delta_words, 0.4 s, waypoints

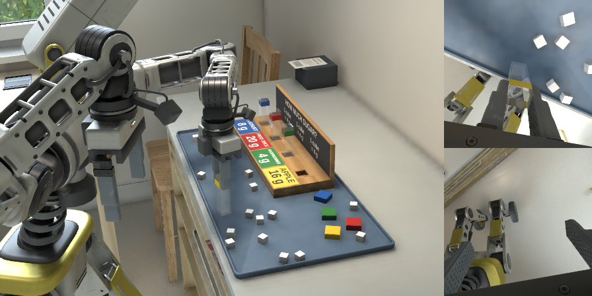R -165 447 776, 0 100 0, -16 0 -99, 110. L -39 670 1184, 0 100 0, 44 0 -90, 24. Base. Camera 1624, -3 45 89, 100 6 0

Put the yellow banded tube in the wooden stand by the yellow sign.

R right 0 L right 111 up 24 away 85 cw 8 close 6 B500500500
